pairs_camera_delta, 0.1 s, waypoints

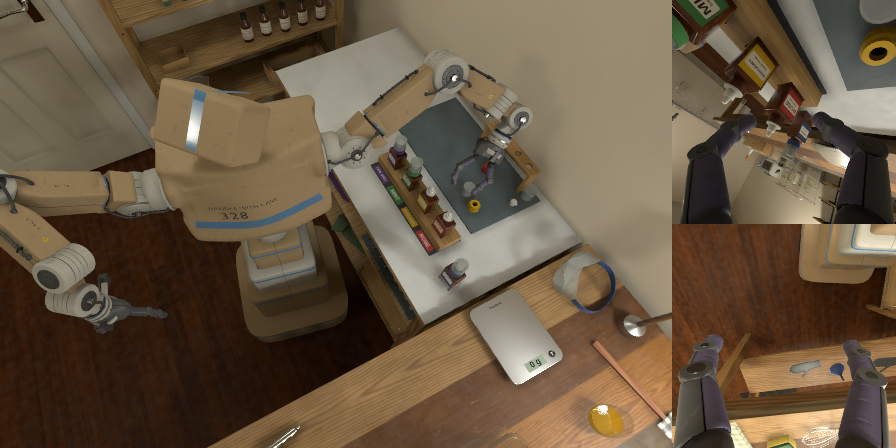R -511 246 953, 1 43 90, 97 -23 10, 126, tips 0 -74 146, 0 74 147. L 392 -115 1151, -46 78 42, 88 34 33, 61, tips 0 39 146, 0 -38 146. Base. Camera 1145, -1 -43 -90

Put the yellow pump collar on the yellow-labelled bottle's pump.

R: position x=+0 y=-1 z=+0 rotation rx=+0.0 ry=+0.1 rz=-0.1 | L: position x=+41 y=+7 z=+20 rotation rx=+25.5 ry=-3.6 rz=-20.7 grip=+1 thumb thumb_x=+0 thumb_y=+0 thumb_z=+0 index index_x=+0 index_y=+0 index_z=+0 | base forward=+1 left=+0 turn_left=+0.0
